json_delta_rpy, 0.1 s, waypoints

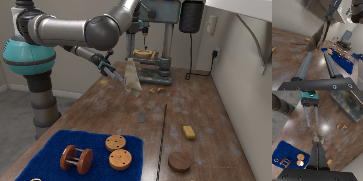R 336 -278 246, 0 2 -100, 98 -19 0, 2. L 318 -204 111, 1 -99 -12, -86 -7 51, 43. Camera -61 -915 466, 50 73 -46, 84 -55 4

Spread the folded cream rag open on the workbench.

{"right": {"position": {"x": 0.1, "y": 0.1, "z": 0.4}, "rotation": {"roll": 0.0, "pitch": 0.0, "yaw": 0.7}, "grip": 0.04}, "left": {"position": {"x": -1.1, "y": -1.6, "z": 0.0}}}
